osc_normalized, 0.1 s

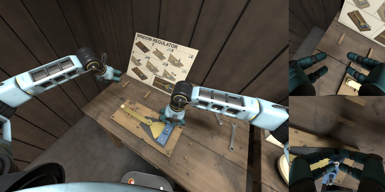R 405 -76 851, 0 0 -100, -7 -100 0, 7, tips 19 -12 109, 19 12 109, -19 11 109, -19 -11 109. L 561 267 945, 49 -4 -87, 6 -99 8, 40, tips 19 28 112, 19 -28 112, -19 -28 112, -19 28 112. Base. Camera 129 14 1370, 62 10 -77, 17 -99 0

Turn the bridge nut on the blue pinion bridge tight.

[-0.011, 0.021, -0.001, -0.002, 0.002, 0.320, 0.87, 0.000, 0.000, 0.000, 0.000, 0.000, 0.000, 0.000, 0.000, 0.000, 0.000, 0.000, 0.000, 0.000, 0.000, 0.000, 0.000, 0.000, 0.000, 0.28, 0.000, 0.000, 0.000, 0.000, 0.000, 0.000, 0.000, 0.000, 0.000, 0.000, 0.000, 0.000, 0.000, 0.000, 0.000]
